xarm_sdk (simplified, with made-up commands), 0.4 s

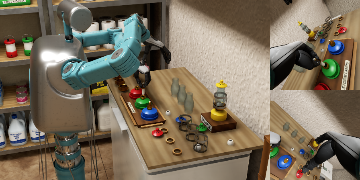R 445 -193 347, 0 0 -100, 100 0 0, 96, tips 15 -12 123, 21 106 124, 4 106 125. L 426 -39 160, 5 -2 -100, -79 61 -5, 2, tips 16 -39 124, 21 -58 125, 4 -53 125. Base. Camera -38 -1675 957, 22 87 -44, 97 -26 -2
right.set_servo_cartesian([445.5, -192.9, 346.7, -179.9, -0.1, 89.9])
right.set_gripper_position(850)
right.move_thumb(15.1, -12.1, 123.1)
right.move_index(21.2, 105.7, 124.2)
right.move_middle(4.1, 106.4, 125.3)
left.set_servo_cartesian([425.8, -38.6, 160.4, -177.0, 0.7, -127.5])
left.set_gripper_position(16)
left.move_thumb(15.7, -38.8, 123.5)
left.move_index(20.6, -58.0, 124.6)
left.move_middle(4.4, -53.3, 124.5)
base.move(0.0, 0.0, 0.0)

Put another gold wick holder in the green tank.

right.set_servo_cartesian([445.4, -193.0, 346.7, -179.9, -0.1, 89.9])
right.move_thumb(15.0, -12.0, 123.1)
right.move_index(21.2, 105.6, 124.3)
right.move_middle(4.0, 106.3, 125.3)
left.set_servo_cartesian([423.2, -37.4, 143.1, -177.0, 0.7, -127.5])
left.set_gripper_position(0)
left.move_thumb(15.8, -45.4, 121.3)
left.move_index(20.3, -52.9, 122.7)
left.move_middle(4.8, -50.8, 123.4)
base.move(-0.2, 0.2, 0.0)
